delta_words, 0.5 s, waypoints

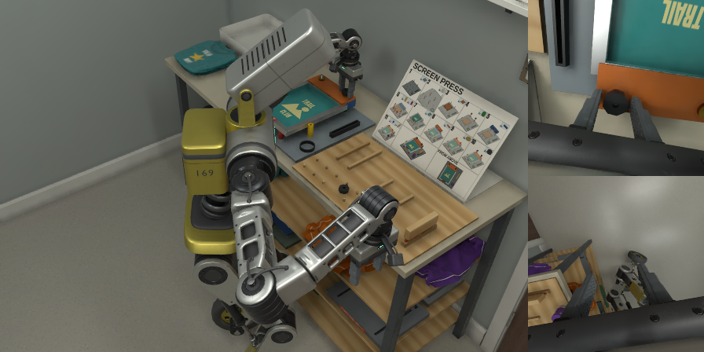R 220 996 798, 0 100 0, -81 0 -58, 60. L 294 1154 1765, 0 100 0, -51 0 86, 41. Base. Camera 2051, 0 66 75, 100 1 0

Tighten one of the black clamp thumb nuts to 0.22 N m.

L right 0 ccw 66 B500500500
